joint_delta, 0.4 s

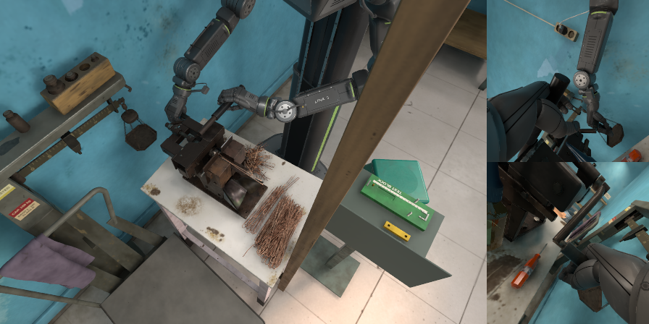R joints -7 15 -18 83 20 -35 -9, 410 -162 56, 2 4 -100, 93 35 3, 0, tips 11 40 103, 18 38 104, 4 42 106, -10 38 101, -23 41 92. L joints -29 10 -26 99 -57 30 34, 281 -41 194, 59 -53 -61, -24 61 -76, 22, tips 13 -22 104, 17 -57 105, 3 -57 105, -11 -58 102, -24 -61 92. Torso joints 944. Base. Camera 590 526 925, -27 -42 -87, -82 57 -2

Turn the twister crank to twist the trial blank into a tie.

R743458390147882635258500t501499500i500500500m499498500r499502501l500499500 L495486513484508523473499t500500500i501502500m500500500r500500500l501501500 B500500501
